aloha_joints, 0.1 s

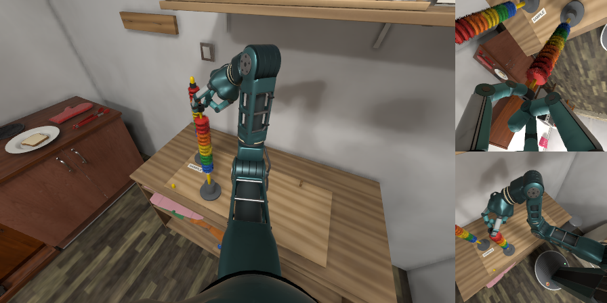R joints -17 67 104 34 -111 -142, 510 288 493, -10 63 -77, -92 -35 -17, 27, tips 0 -16 142, -19 -11 99, -24 14 154. Torso joints 654. Base. Head 23 45. Camera 105 33 772, 65 28 -70, 40 -92 0
[-0.297, 1.167, 1.810, 0.597, -1.943, -2.471, 0.18, 0.000, -0.016, 0.142, -0.019, -0.011, 0.099, -0.024, 0.014, 0.154, 0.654, 0.000, 0.000, 0.000, 0.408, 0.780]

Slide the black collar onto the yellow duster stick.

[-0.297, 1.146, 1.821, 0.595, -1.935, -2.477, 0.08, 0.000, -0.013, 0.140, -0.018, -0.011, 0.099, -0.016, 0.009, 0.152, 0.654, 0.000, 0.000, 0.000, 0.408, 0.780]
